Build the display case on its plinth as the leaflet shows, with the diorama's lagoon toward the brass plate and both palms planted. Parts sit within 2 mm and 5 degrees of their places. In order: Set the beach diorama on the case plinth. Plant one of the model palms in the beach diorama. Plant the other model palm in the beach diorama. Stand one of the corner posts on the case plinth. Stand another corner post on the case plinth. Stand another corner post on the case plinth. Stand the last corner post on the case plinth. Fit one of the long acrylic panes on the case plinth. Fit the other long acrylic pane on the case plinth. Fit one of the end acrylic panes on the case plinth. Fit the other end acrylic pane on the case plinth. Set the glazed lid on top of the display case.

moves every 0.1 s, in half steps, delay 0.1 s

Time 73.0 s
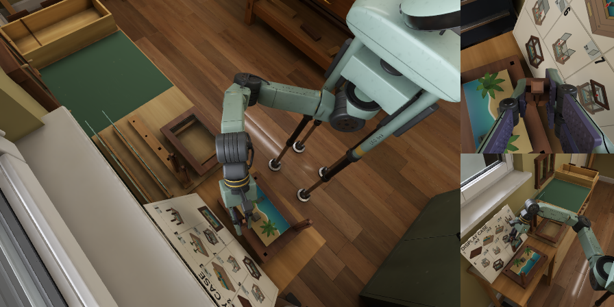C565 R520678278520580443405500467019e522674390

R578528435500464500500
R571526445500468500500
R551520462500476500500
R532514477499486498500
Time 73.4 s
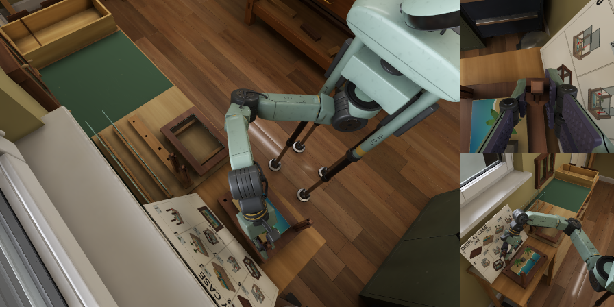C565 R536684264533580450417500445019e520677375

R515506489499494498500
R505502496498498501500
hold
hold
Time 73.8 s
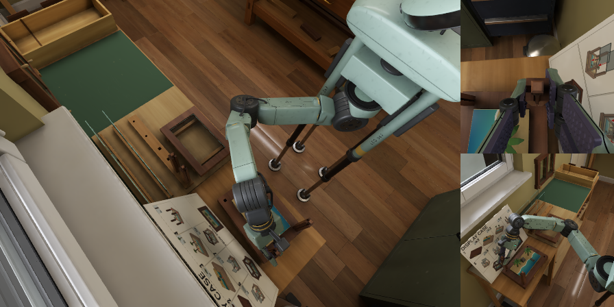C565 R541686261537580452421500439019e520678371

hold
R500502500
R500508500
R498512501
R498512501
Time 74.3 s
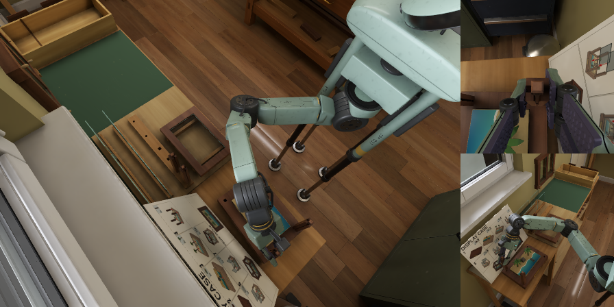C565 R541687261537580452421500439019e520678371

R500510500
R502512499
R500512500
R500512500
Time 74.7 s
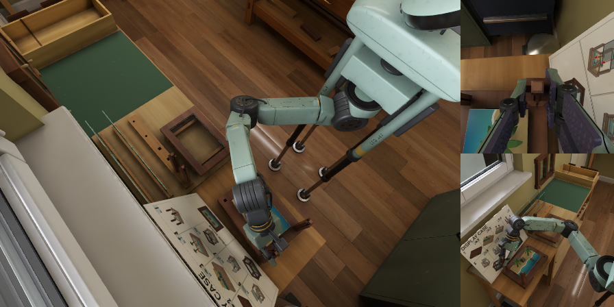C565 R541690261537580452421500439019e521680372

R500512500
hold
hold
R500502500500500500517
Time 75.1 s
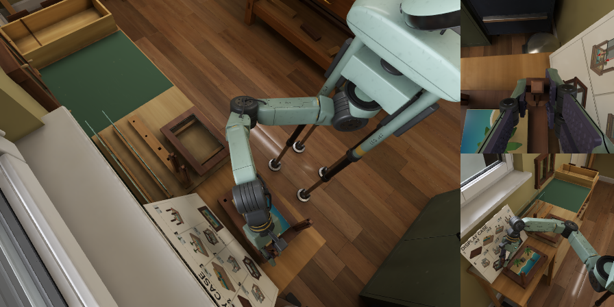C565 R541692261537580452421500439019e521681372

hold
hold
hold
hold
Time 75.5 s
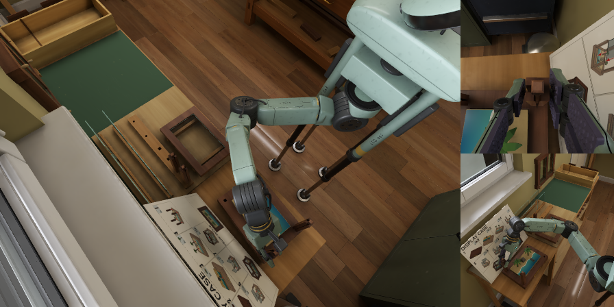C565 R541692261537580452421500439033e521681372

hold
R498498501
R490482509
R482464521
R476448531
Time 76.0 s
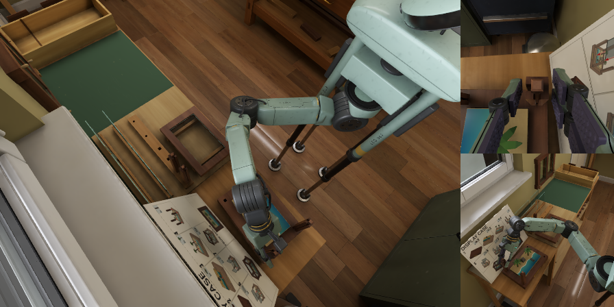C565 R540690262537580452421500439036e521680373

R475440533500498500500
R480432523500494500500
R489428510500492500500
R494440500
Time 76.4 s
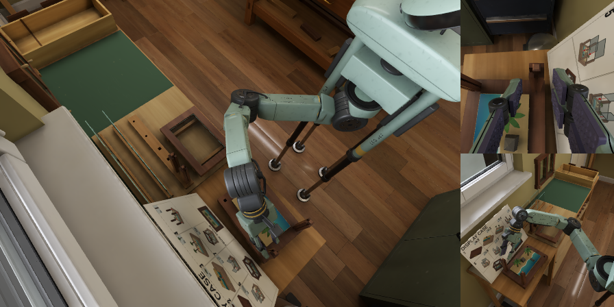C565 R536680267537580452421499438036e520674375

R496458495499498498500
R496480495
R499490498
R500498500
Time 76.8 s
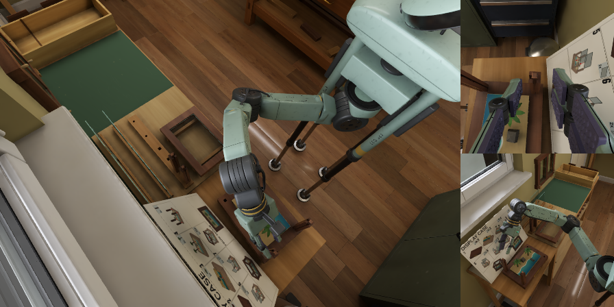C565 R534669267539579453423500436036e521668372

hold
hold
hold
hold
B500498500
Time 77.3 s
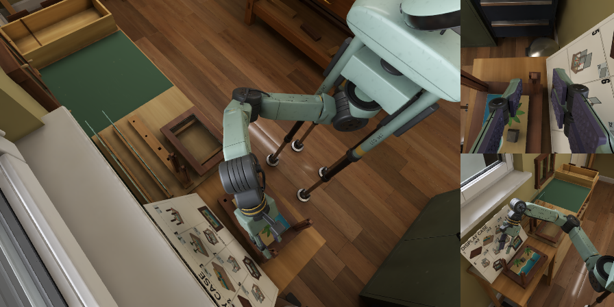C565 R534668267539579453423500436036e521668372

B501495500
B501490500
B501486500
B502482500
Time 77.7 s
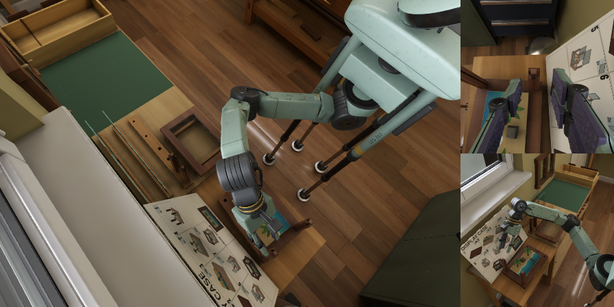C565 R533669268539579453423500436036e519668373

B503478499
B503474499
B503471500
B503468500
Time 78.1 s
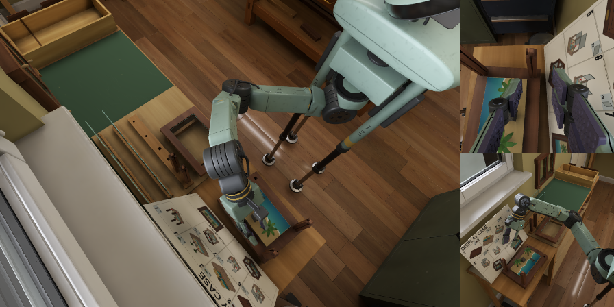C565 R525669276539579453423500436036e513668380

B503465500
B504462499
B504459499
B504458499
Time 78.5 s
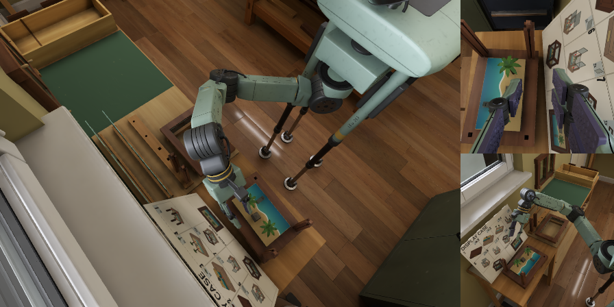C565 R516668285539579453423500436036e502668390

B505457500
B505455500
B505454499
B504455499
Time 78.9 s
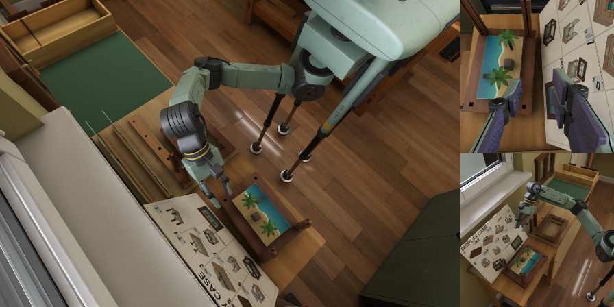C565 R500669300539579453423500436036e489668403

B505455499
B505455500
B505456500
B504457499
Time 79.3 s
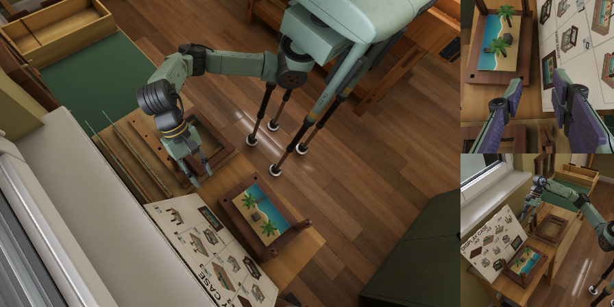C565 R488668312539579453423500436036e475668416

B504459499
B504462499
B504463500
B503466500
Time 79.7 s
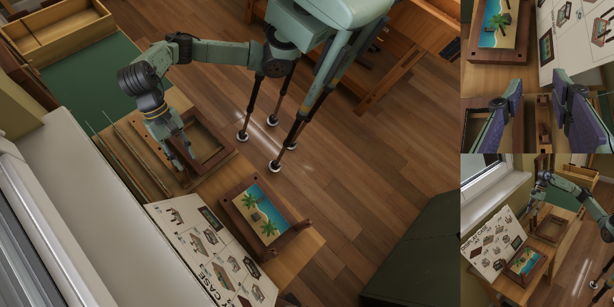C565 R473669325539579453423500436036e462668429

B503470500
B503473499
B503476499
B502480500
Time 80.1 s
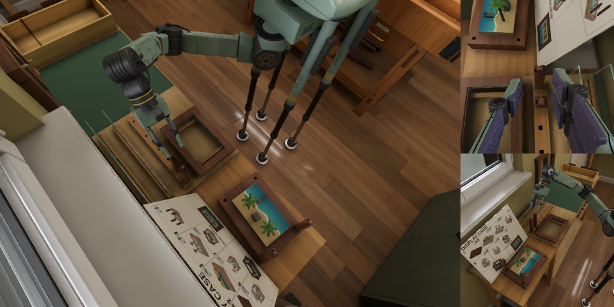C565 R465668333539579453423500436036e452668438

B502485500
B501489500
B501492500
hold
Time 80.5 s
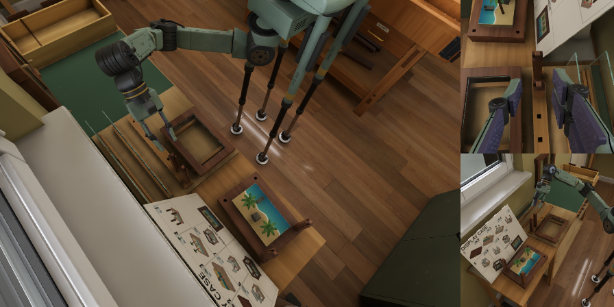C565 R460669338539579453423500437036e447668443

hold
hold
hold
hold
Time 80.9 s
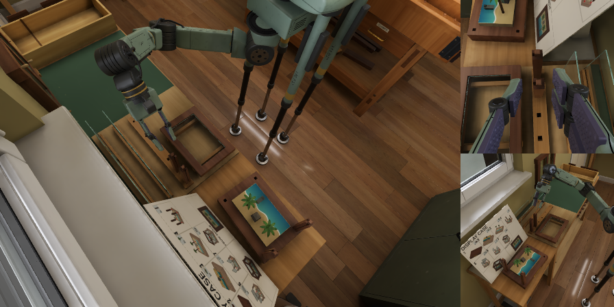C565 R459669339539579453423500436036e446668443

R507524489500498500500
R516546478500494500500
R517552475499494498500
R513538481499496498500
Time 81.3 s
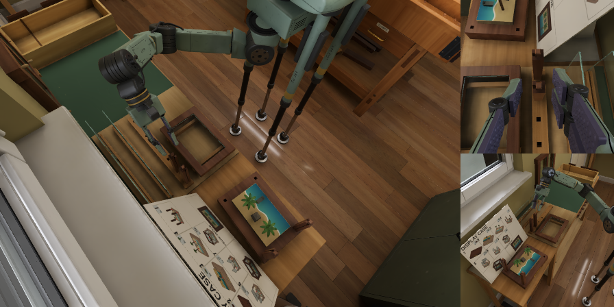C565 R461675336540579454425500434036e446671442

R506520492500498500500
R503508497
hold
hold
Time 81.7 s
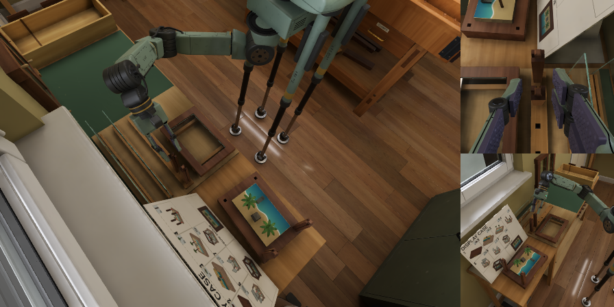C565 R463679334541579454425500433036e446674441

hold
R499522498
R501544497500498500500
R501558496
R501556496
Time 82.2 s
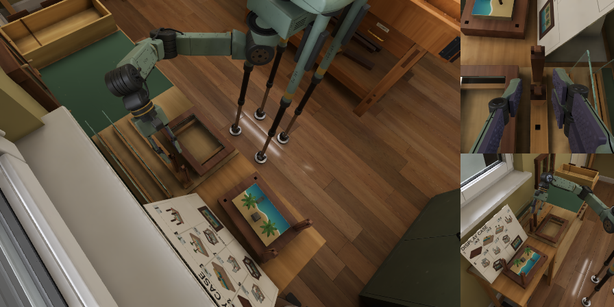C565 R463682334541579454425500433036e446677441

R503548497
R503534497
R501518497
hold
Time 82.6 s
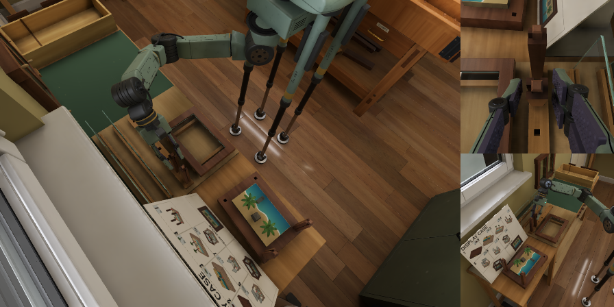C565 R463692333542579454426500433036e447682442

hold
hold
R500500500500500500464
hold
hold
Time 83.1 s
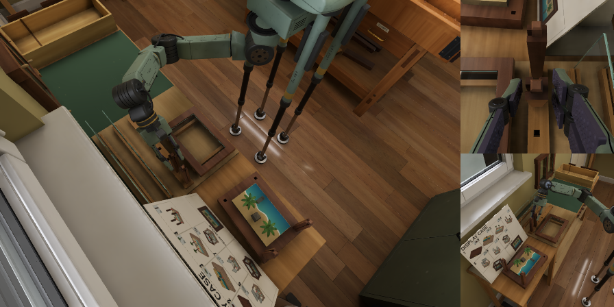C565 R463694333541579454426500433035e447683442

hold
hold
hold
hold
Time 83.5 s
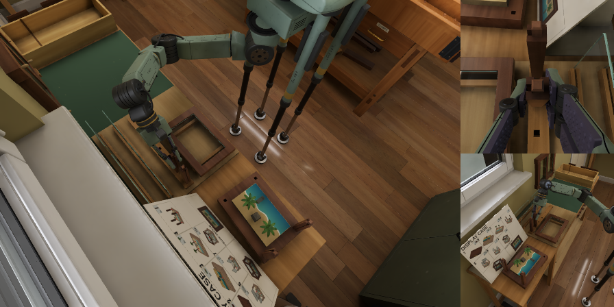C565 R463694333541579454426500433019e447683442

hold
R503488501
R503466501
R514448504500502500500
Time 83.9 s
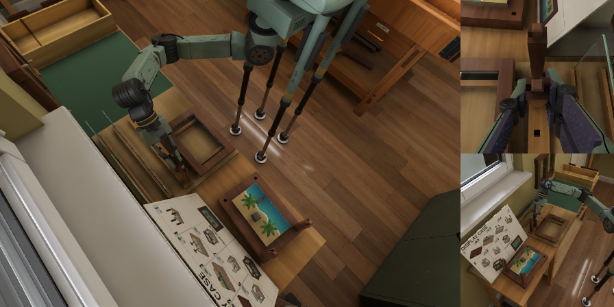C565 R463693333541579454426500433019e447683442

R537440509500504500500
R559438514500508500500
R576440513500510500500
R583448502500510500500
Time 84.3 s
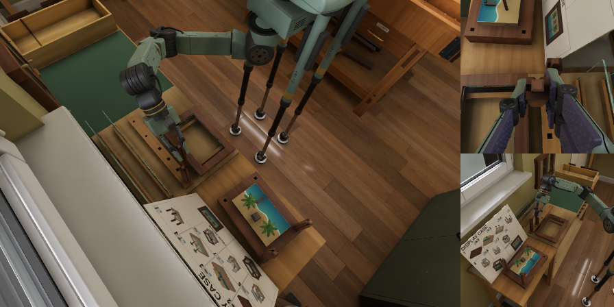C565 R470681334540579453424500435019e446676443

R592458487499508498500
R590478466499506498500
R579504445
R567524428
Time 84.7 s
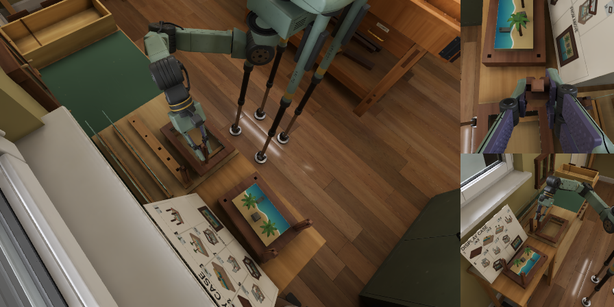C565 R490673331536579451420500441019e447668439

R556536419
R545542420498498501500
R543544419
R535540432
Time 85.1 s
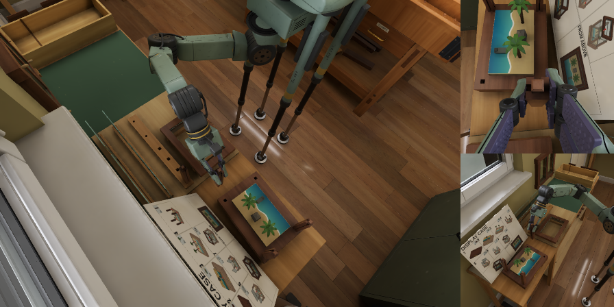C565 R502681314537579451420500440019e449666424

R529532448
R518518471
R506508487
hold
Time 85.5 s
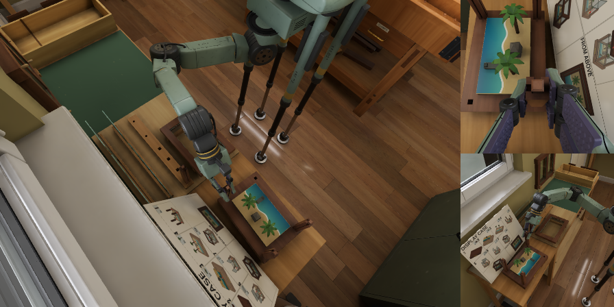C565 R507686305537579451420500440019e452667414

hold
hold
R500502500
R500506500500498500500
R500510500
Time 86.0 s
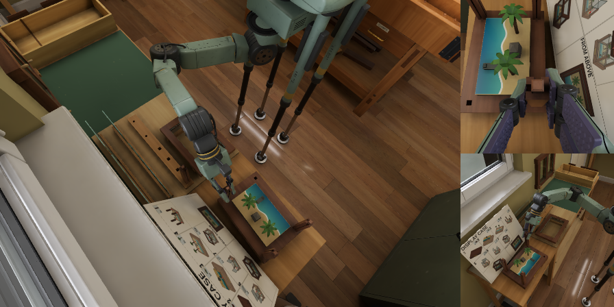C565 R508687304537579451420500440019e452668414

R500512500
R500512500
R500512500
R498512501
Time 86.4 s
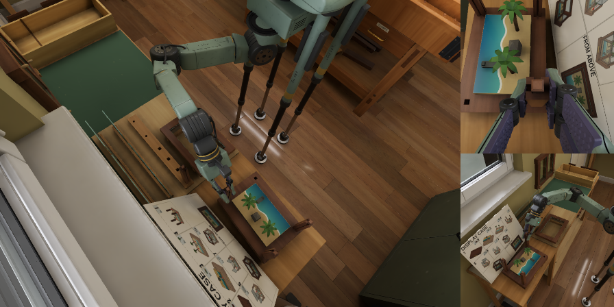C565 R508689304537579451421500439019e452669414

R500514500
R500512500
R500508500
R500504500
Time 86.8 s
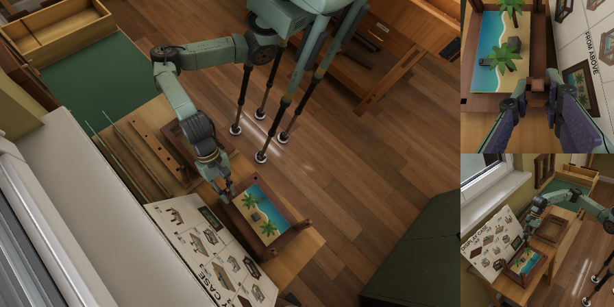C565 R507692304537579451421500439019e452670414

hold
hold
R500502500500500500517
hold
hold
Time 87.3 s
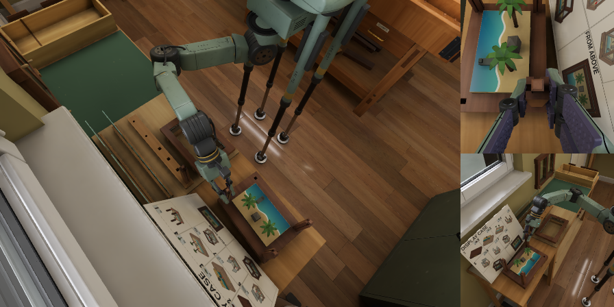C565 R507692305537579451421499439020e452671414

hold
hold
hold
R496490506
R485468520
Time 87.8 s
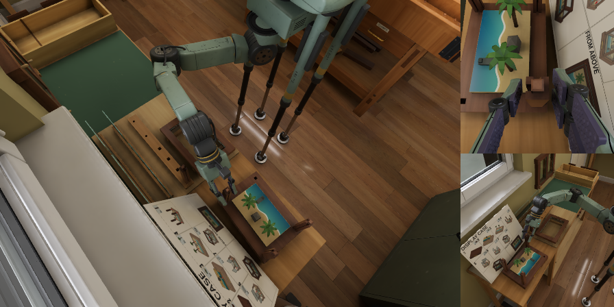C565 R507692305537579451421500439036e452671414

R471444535
R459430541500498500500
R446428541502496499500
R428426538503494501500
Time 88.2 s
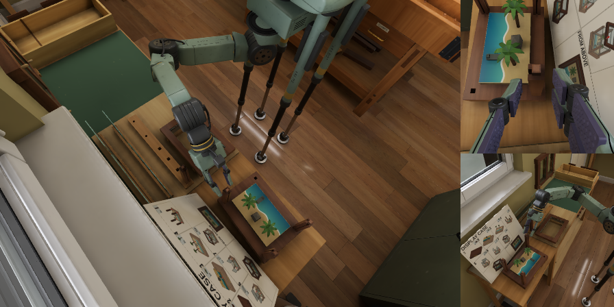C565 R503684309537579451421499439036e450667420

R419436535503494501500
R416454532
R415484530502496499500
R423524529500494500500e490532528
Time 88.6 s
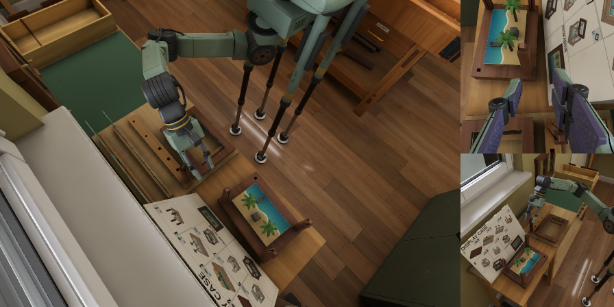C565 R486669318539579453423500436036e449662426

R435552525e490544526
R455552517501498502500e493536517
R473536509503498501500e497522511
R490518503
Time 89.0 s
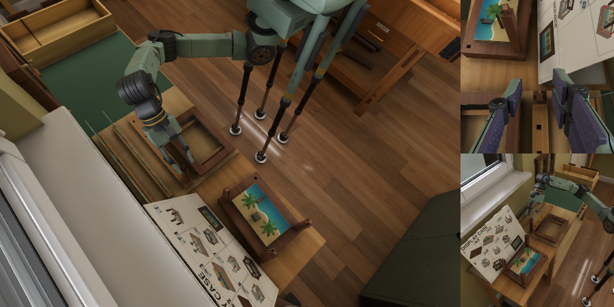C565 R473675323540579454425500434036e447670431

R496506501
hold
R500500500
hold
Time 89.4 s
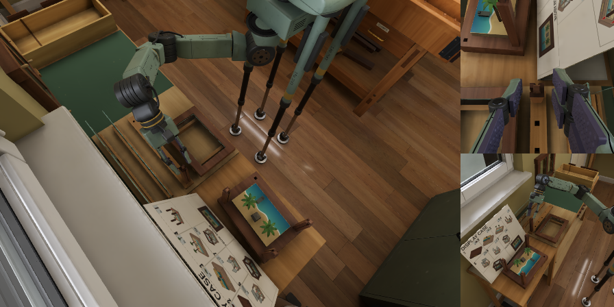C565 R471678324540580455426500433036e447671432

hold
R503522497
R505544496
R506560494500498500500
R506558494
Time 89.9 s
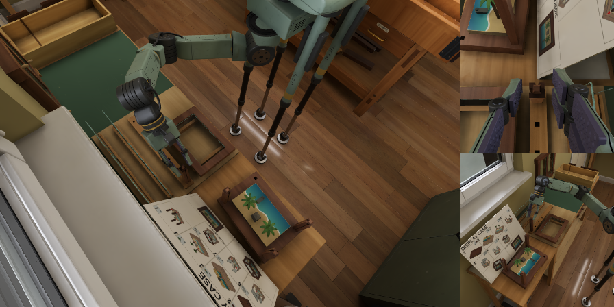C565 R471683324540580455425500433036e447673432

R505548496
R503534497
R499518498
hold
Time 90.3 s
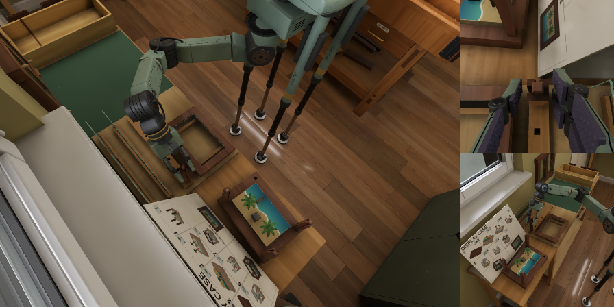C565 R473693322541580456426500433036e447679433

R500500500
hold
R500500500500500500464
hold
hold
